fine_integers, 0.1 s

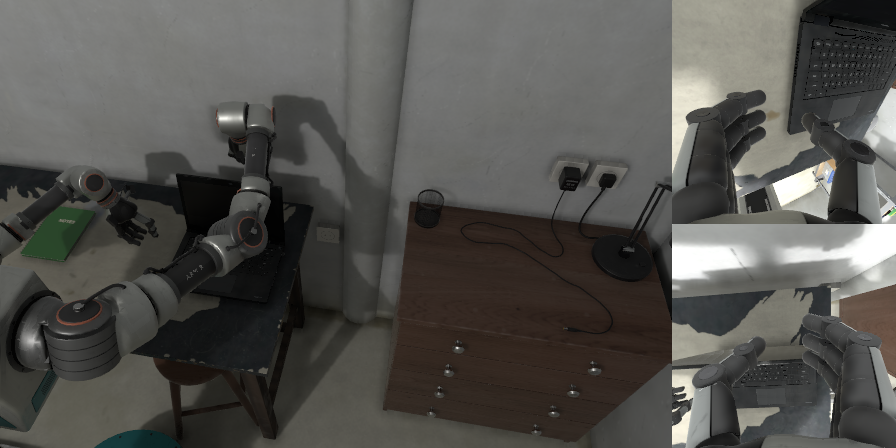R 790 -298 231, 34 0 -94, 0 -100 0, 39, tips 0 -29 145, 23 28 146, 0 28 146, -23 28 146. L 601 6 57, 0 -42 -91, 0 -91 42, 39, tips 0 29 145, 23 -28 146, 0 -28 146, -23 -28 146. Base. Camera -228 -725 1225, 63 11 -76, 17 -98 0
78990,-29825,23095,-30922,-25,-5360,3922,0,-2921,14486,2303,2772,14646,0,2771,14646,-2303,2771,14646,60123,559,5673,27037,-33,-42,3892,0,2908,14475,2303,-2755,14625,0,-2755,14624,-2303,-2754,14624,0,0,0

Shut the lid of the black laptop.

80528,-29864,19599,-30936,-20,-5521,3966,0,-2964,14454,2303,2808,14653,0,2807,14653,-2303,2807,14653,59999,131,4273,27051,7,5,3929,0,2931,14426,2303,-2791,14632,0,-2791,14632,-2303,-2791,14632,2,1,0
